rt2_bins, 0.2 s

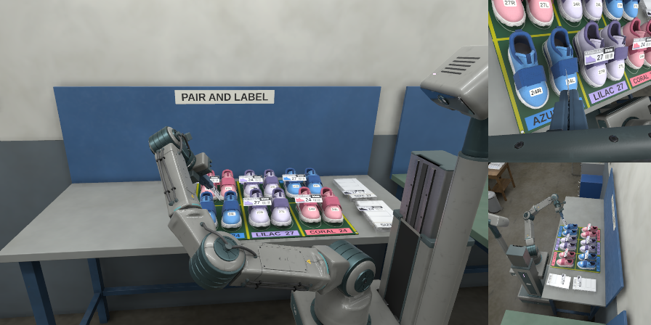R 426 -261 184, -49 -43 -76, -87 25 42, 0. Base. Camera 402 646 585, -9 -94 -34, -100 10 1

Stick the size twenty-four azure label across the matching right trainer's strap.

0 149 119 109 125 129 128 255 128 128 128
